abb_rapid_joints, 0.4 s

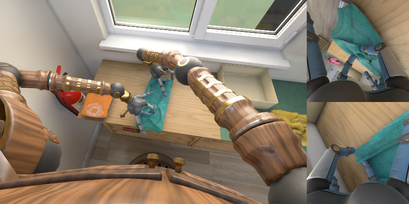R joints -19 72 -120 29 83 -91 -35, 740 -5 881, 0 -64 -77, 0 77 -64, 31, tips 0 -25 179, 146 0 158, 0 25 179, -143 0 160. L joints 60 75 -132 120 71 -31 -29, 450 94 880, -1 -59 -81, 0 81 -59, 30, tips 0 25 179, 145 0 158, 0 -25 179, -146 0 157. Torso joints 480. Base. Camera 102 14 1705, 46 7 -88, 15 -99 0
T_ROB_R: MoveAbsJ [-19.2,71.9,-120.3,29.0,82.6,-91.4,-34.8], vmax, fine, tool0;
T_ROB_R: g_MoveTo 30.6;
T_ROB_R: Set_thumb [0.0,-24.9,178.6];
T_ROB_R: Set_index [145.9,0.0,157.6];
T_ROB_R: Set_middle [-0.4,25.3,178.8];
T_ROB_R: Set_ring [-143.0,0.0,160.2];
T_ROB_L: MoveAbsJ [60.4,74.9,-132.1,119.8,71.1,-31.1,-29.4], vmax, fine, tool0;
T_ROB_L: g_MoveTo 30.2;
T_ROB_L: Set_thumb [0.0,25.2,179.2];
T_ROB_L: Set_index [145.1,-0.1,158.4];
T_ROB_L: Set_middle [-0.2,-24.6,178.9];
T_ROB_L: Set_ring [-146.3,0.1,157.4];
Set_torso [479.5];
Set_base [0.0,0.0,0.0];

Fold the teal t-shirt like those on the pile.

T_ROB_R: MoveAbsJ [-10.4,75.4,-118.8,43.8,83.3,-86.3,-29.2], vmax, fine, tool0;
T_ROB_R: g_MoveTo 30.2;
T_ROB_R: Set_thumb [0.0,-24.9,179.1];
T_ROB_R: Set_index [145.8,-0.1,157.8];
T_ROB_R: Set_middle [-0.4,25.6,179.0];
T_ROB_R: Set_ring [-146.4,0.0,157.0];
T_ROB_L: MoveAbsJ [58.4,75.3,-130.1,122.2,63.4,-39.0,-19.6], vmax, fine, tool0;
T_ROB_L: g_MoveTo 29.8;
T_ROB_L: Set_thumb [0.0,25.7,179.2];
T_ROB_L: Set_index [146.0,-0.1,157.5];
T_ROB_L: Set_middle [-0.3,-24.4,178.8];
T_ROB_L: Set_ring [-146.7,0.1,157.3];
Set_base [0.0,0.1,0.0];
